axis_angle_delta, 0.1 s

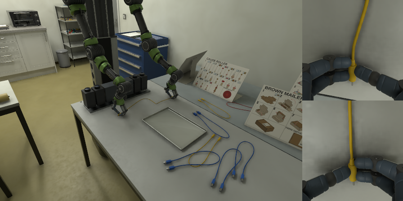R 488 -122 720, 13 -1 -99, 87 48 11, 5, tips 0 -11 127, 12 11 130, -12 11 130. L 483 363 720, 10 8 -99, -99 -13 -11, 4, tips 0 11 127, 12 -10 130, -12 -11 130. Base. Camera 1484 -518 1479, -71 48 -51, 54 84 3

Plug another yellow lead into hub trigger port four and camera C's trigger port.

right position: -0.1 -0.1 2.1; rotation: -0.07 0.39 0.92 0.3; gripper: 0.0; thumb: 0.0 0.3 -0.1; index: 0.0 -0.3 -0.2; middle: 0.0 -0.4 -0.2
left position: 0.0 0.0 2.1; rotation: 0.79 -0.58 0.19 0.2; gripper: 0.0; thumb: 0.0 -0.4 -0.2; index: 0.0 0.3 -0.2; middle: 0.0 0.5 -0.2
base: 0.0 0.0 0.0
